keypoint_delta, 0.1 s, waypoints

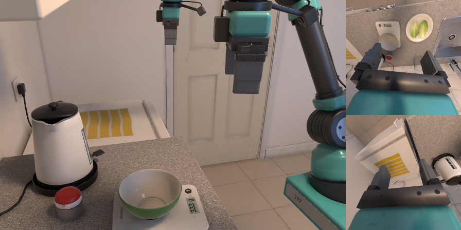R -7 169 1018, -1 100 0, -3 -1 -100, 71. L 112 138 469, 0 100 0, -5 0 -100, 94. Camera 1432, 0 41 91, 100 0 0

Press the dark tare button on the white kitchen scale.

R511528463485500458493500538 L500500500
